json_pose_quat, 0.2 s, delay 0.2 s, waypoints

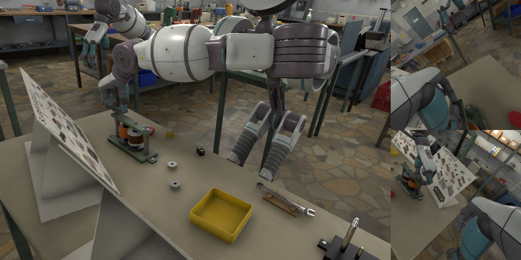R 574 -530 204, 0 0 -100, 94 35 0, 51, tips 21 22 153, 30 93 155, 6 94 154. L 693 -228 113, 0 1 -100, -16 99 1, 0, tips 24 -44 132, 27 -72 135, 9 -56 78. Base. Camera 1152 532 514, -67 -57 -47, -67 74 7
{"right": {"position": [0.574, -0.530, 0.204], "rotation": [0.002, 0.571, 0.821, 0.001], "gripper": 0.051, "thumb": [0.021, 0.022, 0.153], "index": [0.030, 0.093, 0.155], "middle": [0.006, 0.094, 0.154]}, "left": {"position": [0.693, -0.228, 0.113], "rotation": [0.002, 0.078, -0.997, -0.004], "gripper": 0.000, "thumb": [0.024, -0.044, 0.132], "index": [0.027, -0.072, 0.135], "middle": [0.009, -0.056, 0.078]}, "base": [0.000, 0.000, 0.000]}

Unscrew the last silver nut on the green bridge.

{"right": {"rotation": [0.000, 0.573, 0.820, 0.002]}, "left": {"position": [0.692, -0.225, 0.111], "rotation": [-0.001, 0.308, -0.951, 0.000], "gripper": 0.001, "thumb": [0.025, -0.048, 0.131], "index": [0.028, -0.067, 0.133], "middle": [0.009, -0.055, 0.078]}}
